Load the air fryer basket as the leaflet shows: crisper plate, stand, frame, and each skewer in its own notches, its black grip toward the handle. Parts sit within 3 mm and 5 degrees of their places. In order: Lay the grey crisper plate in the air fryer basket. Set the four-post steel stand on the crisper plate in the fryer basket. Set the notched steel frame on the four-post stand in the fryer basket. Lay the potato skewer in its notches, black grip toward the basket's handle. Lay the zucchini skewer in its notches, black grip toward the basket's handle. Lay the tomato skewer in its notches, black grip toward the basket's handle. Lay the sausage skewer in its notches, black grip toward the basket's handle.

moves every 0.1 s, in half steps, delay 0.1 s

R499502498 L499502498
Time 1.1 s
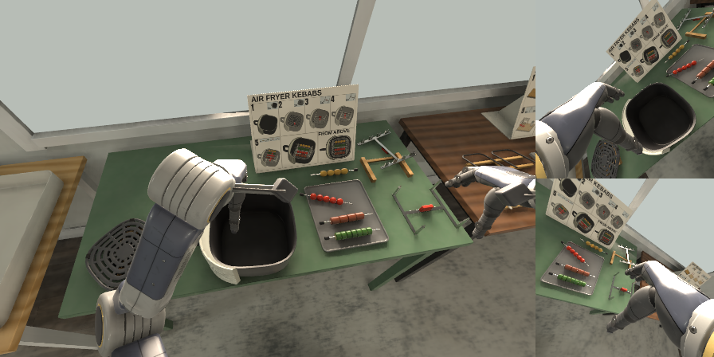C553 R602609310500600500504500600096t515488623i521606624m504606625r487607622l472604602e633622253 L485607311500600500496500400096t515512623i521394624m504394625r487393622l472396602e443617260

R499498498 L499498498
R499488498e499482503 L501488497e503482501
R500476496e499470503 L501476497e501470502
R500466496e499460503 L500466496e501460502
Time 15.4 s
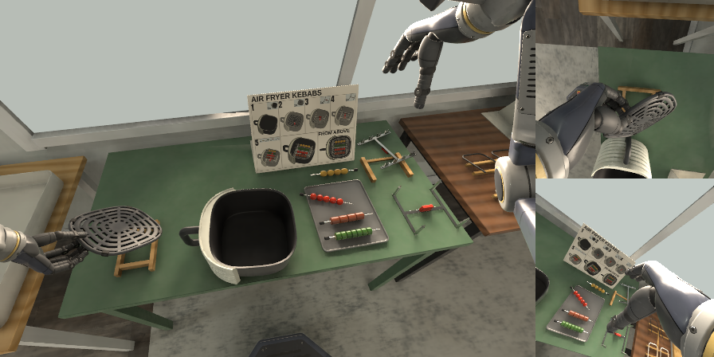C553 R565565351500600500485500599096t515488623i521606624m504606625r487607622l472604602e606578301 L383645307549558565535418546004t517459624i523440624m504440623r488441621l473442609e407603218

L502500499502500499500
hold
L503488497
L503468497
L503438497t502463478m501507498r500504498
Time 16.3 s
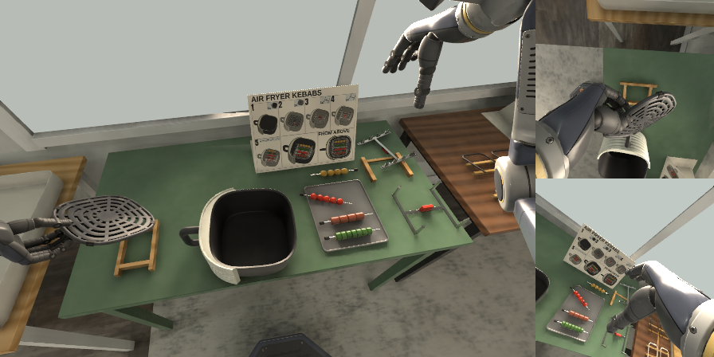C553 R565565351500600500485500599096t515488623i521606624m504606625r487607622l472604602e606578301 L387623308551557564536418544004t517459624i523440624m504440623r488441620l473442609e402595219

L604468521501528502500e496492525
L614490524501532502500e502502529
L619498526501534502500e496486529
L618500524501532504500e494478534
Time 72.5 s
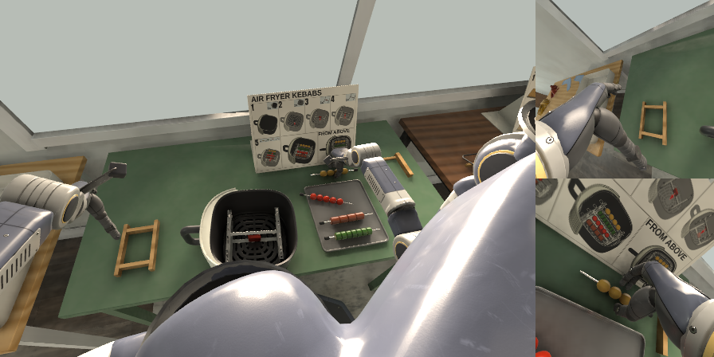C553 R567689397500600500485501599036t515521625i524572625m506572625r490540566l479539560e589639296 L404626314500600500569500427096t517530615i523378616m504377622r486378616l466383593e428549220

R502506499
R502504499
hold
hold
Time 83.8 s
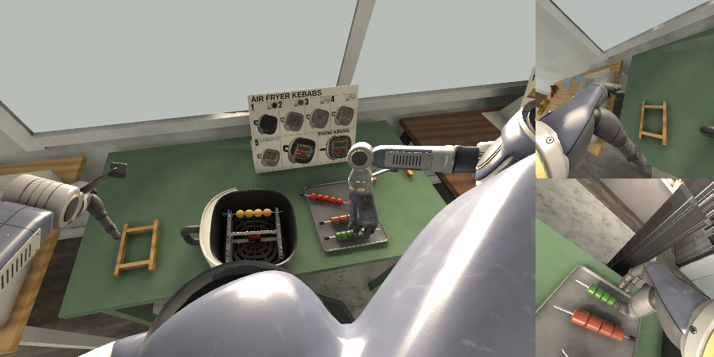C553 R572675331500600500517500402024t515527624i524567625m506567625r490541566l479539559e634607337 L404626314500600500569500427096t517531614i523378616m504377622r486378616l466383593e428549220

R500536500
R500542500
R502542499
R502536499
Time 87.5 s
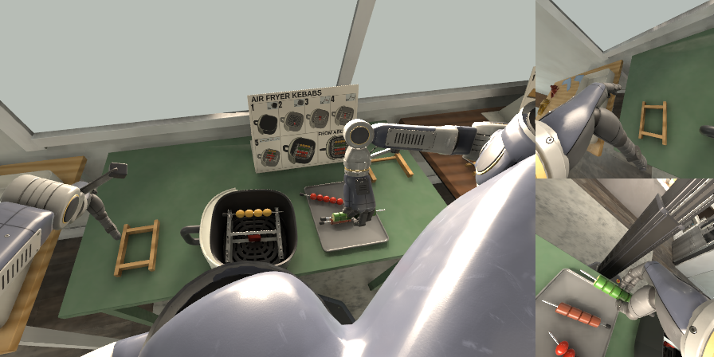C553 R556649331500600502514502401019t515530624i523564625m506564625r490542556l478542551e624600351 L404626314500600500569500427096t517531614i523378616m504377622r486378616l466383593e428549220

R385480494503504501500e387500551
R382494493503504501500e382498540
R380502494503506501500e381492530
R378502494e381488519
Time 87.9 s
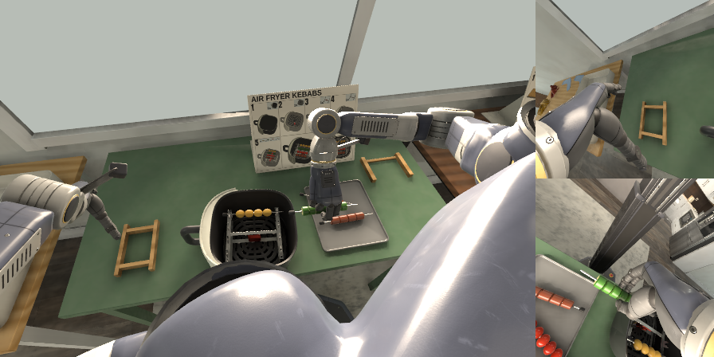C553 R533646330500600504512504401019t515530624i523564625m506564625r490542556l478542551e598600361 L404626314500600500569500427096t517531614i523378616m504377622r486378616l466383593e428549220

R378502494503504503500e382484510
R381502496503504503500e385480500
R385506496503504503500e390478490
R393510495503504503500e400486478
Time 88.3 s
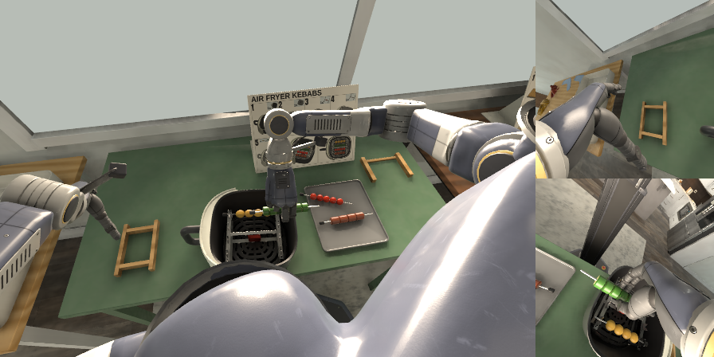C553 R506646330501600505509505401019t515530624i523564625m506564625r490542556l478542551e572596361 L404626314500600500569500427096t517531614i523378616m504377622r486378616l466383593e428549220

R419516496e424496475
R450522497e452498481
R477520500
R494512500501502502500
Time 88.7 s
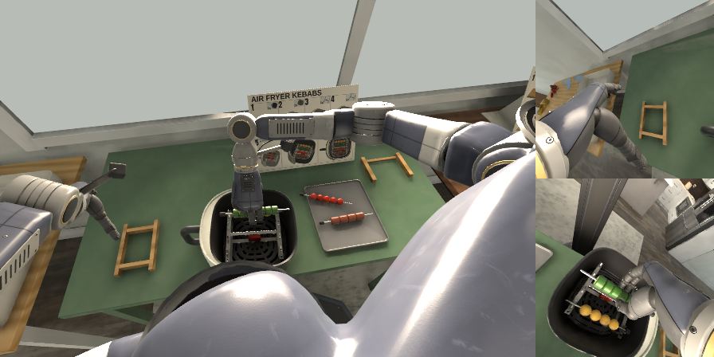C553 R490650329500600506507506400019t515530624i523564625m506564625r490542556l478542551e560596357 L404626314500600500569500427096t517531614i523378616m504377622r486378616l466383593e428549220

R501506502
R503504501
R502502499501500502500
hold
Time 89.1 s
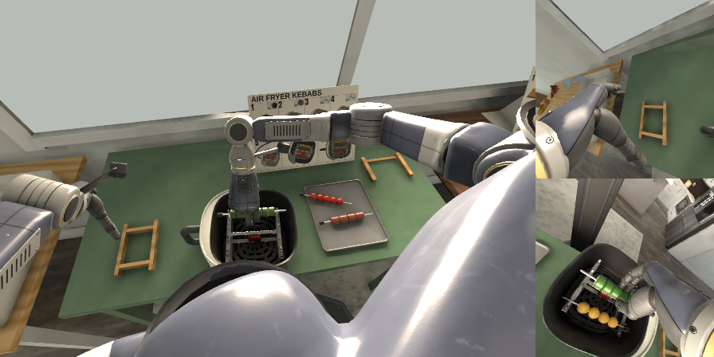C553 R490651330499600507506507400019t515530624i523564625m506564625r490542556l478542551e560596357 L404626314500600500569500427096t517531614i523378616m504377622r486378616l466383593e428549220

R504502499
R504512500
R505526502501500502500
R505550502
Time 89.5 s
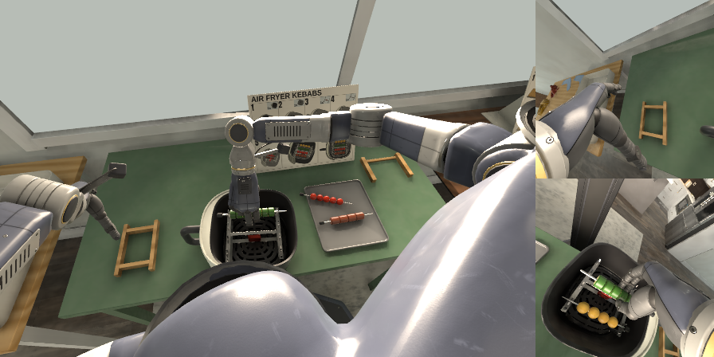C553 R490654330499600507506507400019t515530624i523564625m506564625r490542556l478542551e561598356 L404626314500600500569500427096t517531614i523378616m504377622r486378616l466383593e428549220

R503570503501500504500t500509498r500501500
R502566499
R502550499e494510489
R502536499e493502494
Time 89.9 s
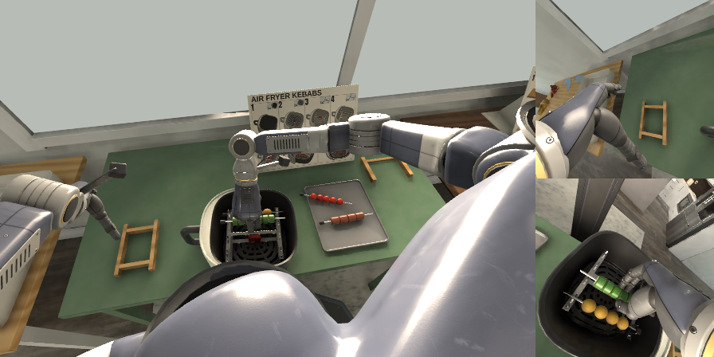C553 R490667330497600507506507400019t515529624i523564625m506564625r490543556l478542551e561603353 L404626314500600500569500427096t517531614i523378616m504377622r486378616l466383593e428549220

R504526499
R504518499500502500500
R502510499
R502504499
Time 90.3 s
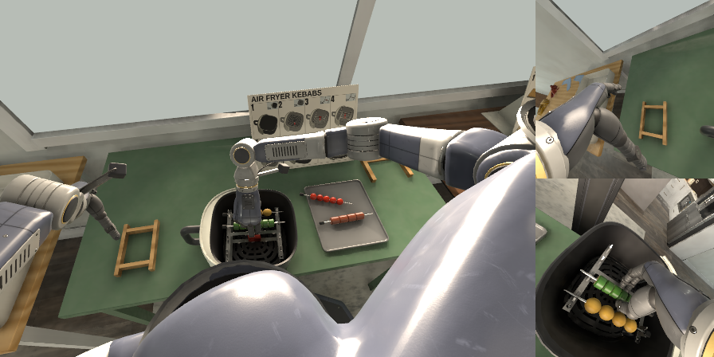C553 R490671330498600507505507400019t515529624i523564625m506564625r490543556l478542551e560604352 L404626314500600500569500427096t517531614i523378616m504377622r486378616l466383593e428549220

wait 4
R503502501t500505499i500498500m500497499
Rt501500500i500499500m500499500
Rt500498500i500501500m500502500
Ri500502500
hold
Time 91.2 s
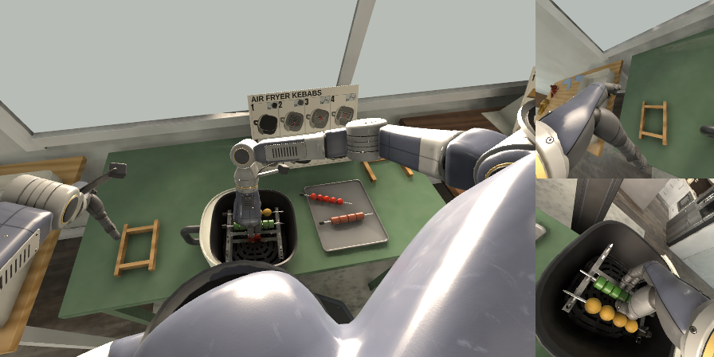C553 R490671330498600507505507400023t515528624i524565625m506566625r490543556l478542551e560604352 L404626314500600500569500427096t517531614i523378616m504377622r486378616l466383593e428549220

hold
hold
Ri500499500
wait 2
R504480499
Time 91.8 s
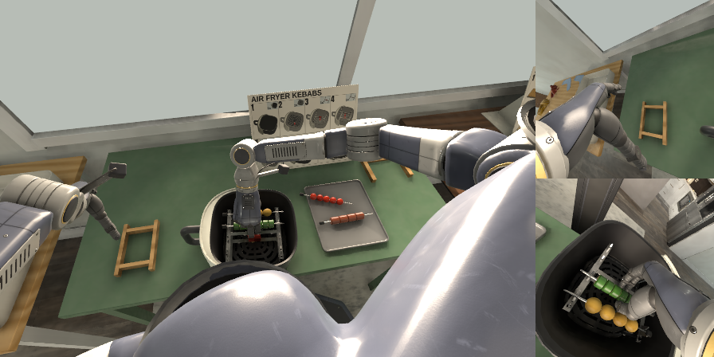C553 R490672330498600507505507400023t515527624i524566625m506567625r490543556l478542551e560604352 L404626314500600500569500427096t517531614i523378616m504377622r486378616l466383593e428549220

R504452499
R505418502500502500500t500499500i500501500r500499502l500499501
R515396507m500501500r500497503l501497503e516460532
R547406523498504501500i500502500r500498506l501498505e547466540
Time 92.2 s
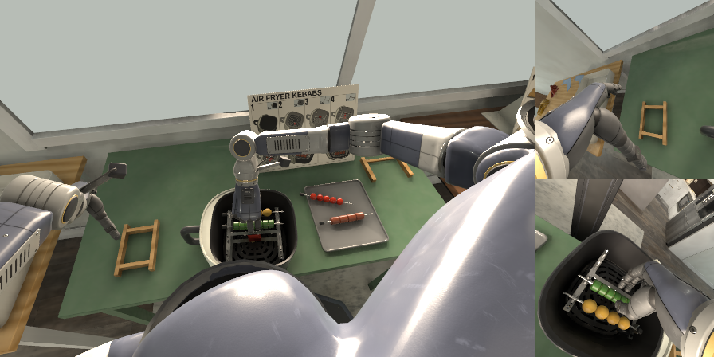C553 R491658331498600507505507400024t515527624i524566625m506567625r490542557l478541551e563599357 L404626314500600500569500427096t517531614i523378616m504377622r486378616l466383593e428549220

R581434540497508499500r500499504e581482538
R603466553497512499500r500500503l500500502e602500526
R612490560496512500500t500499500r500500502l500500502e610508514
R615502562495512498500r500500502e610510504
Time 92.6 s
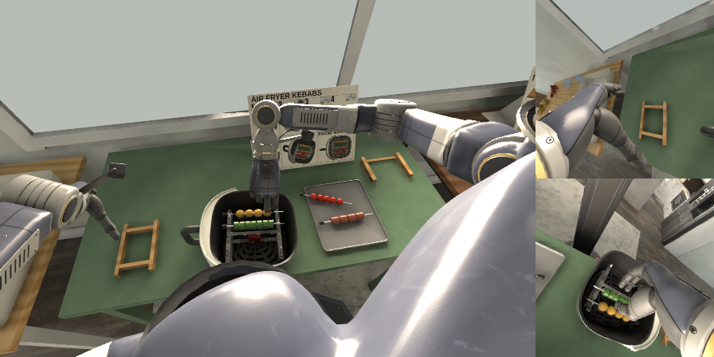C553 R509645340498600506498506400026t515527624i524568625m506568625r490540562l479539556e586598362 L404626314500600500569500427096t517531614i523378616m504377622r486378616l466383593e428549220

R614506560495512498500r500500502l500500502e604508493
R612512559497512497500r500500502e601506484
R609524557497512497500r500500502l500500502e592506476
R601550552496512500500e576514469
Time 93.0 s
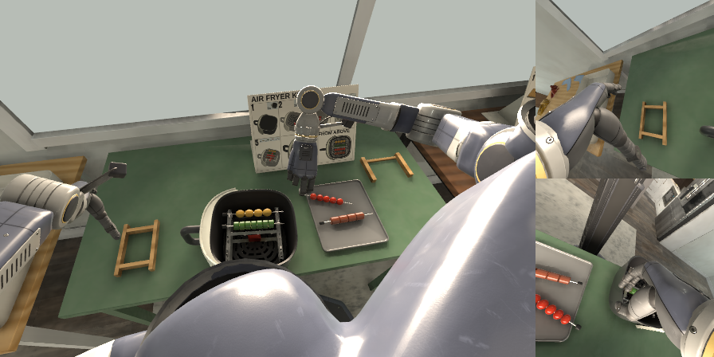C553 R536647355499600503487503401026t515526624i524568625m506568625r490540565l478539558e609601358 L404626314500600500569500427096t517531614i523378616m504377622r486378616l466383593e428549220

R588574548496512500500l501500501e560518467
R572592539497512499500e538522471
R554596529499510498500e519522476
R532582516
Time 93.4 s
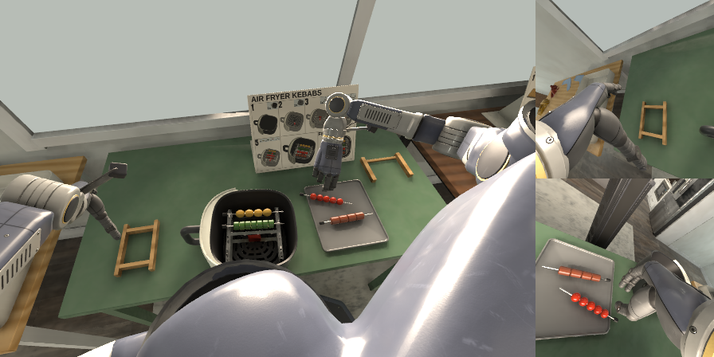C553 R552663363499600500479500402027t515526624i524568625m506568625r490540566l479539559e618606350 L404626314500600500569500427096t517531614i523378616m504377622r486378616l466383593e428549220

R517560506499502498500
R507536502
R502516499
R502506499
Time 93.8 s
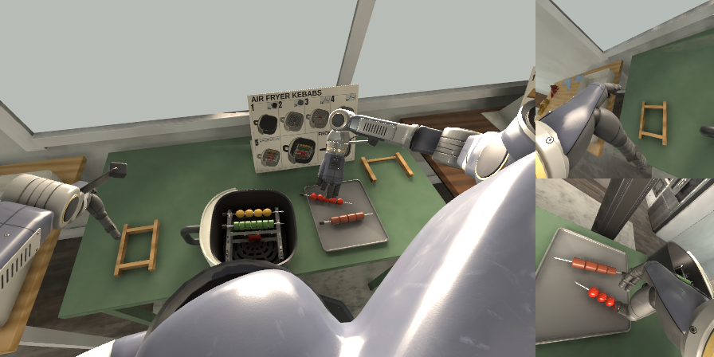C553 R555675364500600499477500403027t515526624i524568625m506568625r490540566l479539559e617609349 L404626314500600500569500427096t517531614i523378616m504377622r486378616l466383593e428549220

hold
hold
hold
R500512500t500495500i500505500m500505500
R500522500501500502500
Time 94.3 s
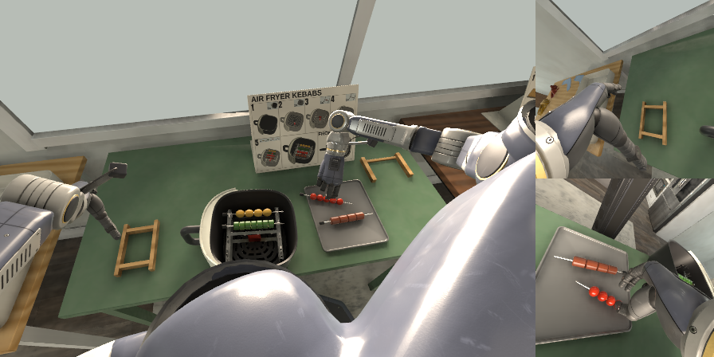C553 R555675364500600500477500403027t515526624i524568625m506568625r490540566l479539559e617609349 L404626314500600500569500427096t517531614i523378616m504377622r486378616l466383593e428549220

R501534502i500503500
R501544502
R500542500
R500536500
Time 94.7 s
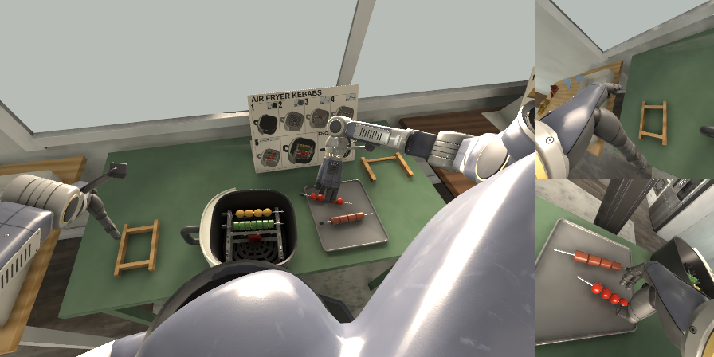C553 R555684365500600500477500403036t515521624i524572625m506572625r490540566l479539559e614612348 L404626314500600500569500427096t517531614i523378616m504377622r486378616l466383593e428549220

R502528499
R502520499
R502512499
Re500492506
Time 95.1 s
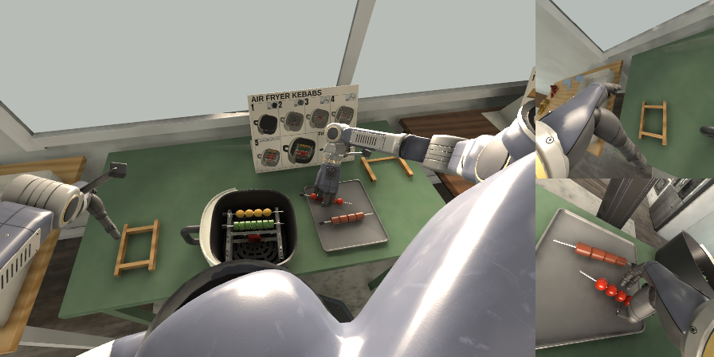C553 R555688365500600500478500403036t515521624i524572625m506572625r490540566l479539559e612613347 L404626314500600500569500427096t517531614i523378616m504377622r486378616l466383593e428549220

hold
R502502499
hold
hold
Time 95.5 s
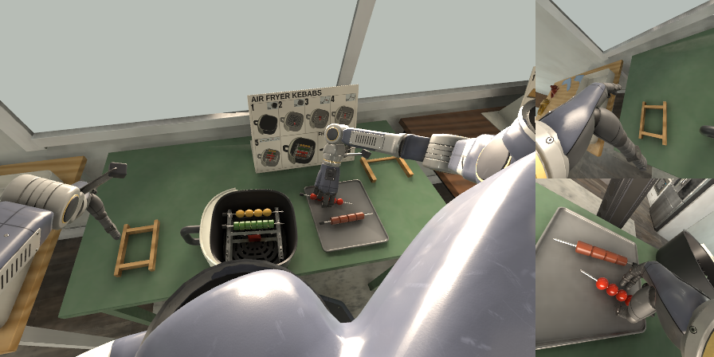C553 R555689365500600500478500403036t515521624i524572625m506572625r490540566l479539559e612612348 L404626314500600500569500427096t517531614i523378616m504377622r486378616l466383593e428549220

Rt500503500i500496500m500497500
Rt500504500i500495500m500496500
Ri500495500m500496500
Rt500503500i500495500m500496500
Rt500503500i500495500m500496500
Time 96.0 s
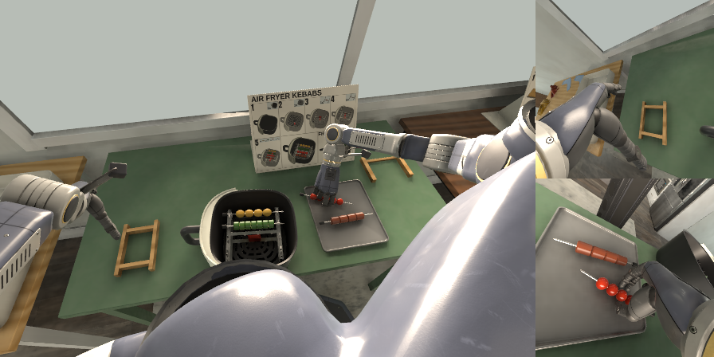C553 R555689365500600500478500403027t515525624i524566625m506568625r490540566l479539559e612612348 L404626314500600500569500427096t517531614i523378616m504377622r486378616l466383593e428549220

Ri500495500m500496500
Rt500503500i500495500m500496500
Rt500503500i500495500m500496500
Rt500499501i500500499m500496501
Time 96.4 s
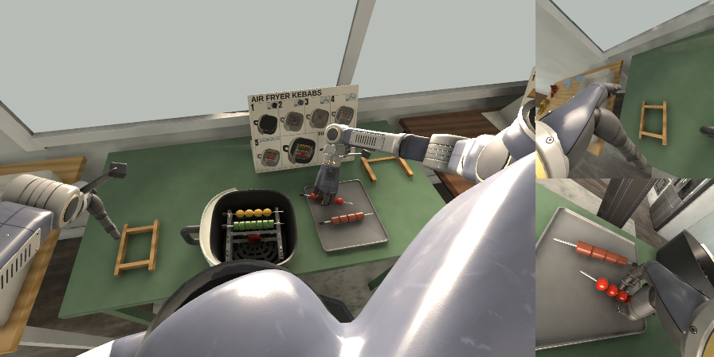C553 R555689365500600500478500403019t515527624i524561626m506563625r490540566l479539559e612612348 L404626314500600500569500427096t517531614i523378616m504377622r486378616l466383593e428549220

Rt500498500i500501499m500496500
Rt501503499i499497499m500500499
Rt501509498i499494499m500499498r500500499l500500499
Rm500499499r500500497l500500497
